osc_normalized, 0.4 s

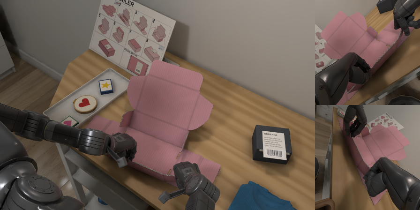R 420 -288 42, 7 12 -99, 52 84 14, 0, tips 21 44 81, 18 46 124, 7 43 75, -10 40 66, -22 39 60. L 362 -100 59, 0 0 -100, -100 -1 0, 0, tips 14 -40 124, 20 -54 125, 4 -51 125, -11 -45 119, -28 -50 109. Base. Camera -38 -626 1047, 49 46 -74, 68 -73 -1

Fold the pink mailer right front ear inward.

[0.148, 0.190, 0.037, 0.090, -0.057, 0.004, 1.00, 0.000, 0.000, 0.000, 0.000, 0.000, 0.000, 0.000, 0.000, 0.000, 0.000, 0.000, 0.000, 0.000, 0.000, 0.000, 0.002, 0.000, -0.001, 0.000, 0.000, 0.000, 0.99, 0.000, 0.000, 0.000, 0.000, -0.002, -0.004, 0.003, -0.011, 0.011, 0.000, 0.000, 0.000, 0.000, 0.000, 0.000, 0.000, 0.000, 0.000]
